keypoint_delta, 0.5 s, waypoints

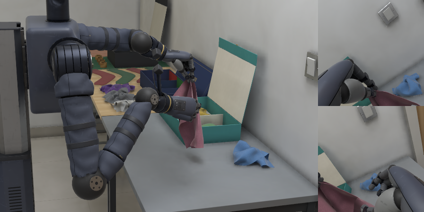R 111 514 1575, 17 46 87, 98 0 -19, 21, tips 15 22 124, 15 71 125, 6 43 74, -10 40 66, -21 39 60. L 122 443 1685, 41 91 11, -88 42 -23, 0, tips 11 -44 125, 19 -51 126, 6 -45 62, -10 -43 56, -22 -42 51. Base. Camera 1556, 1 31 95, 100 -2 0

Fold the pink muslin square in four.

R513527546504499500495500501t500500500i499500500m500500500r500500499l500500500 L500500500t505481494i501516494m500500500r500500500l500500500 B500500500
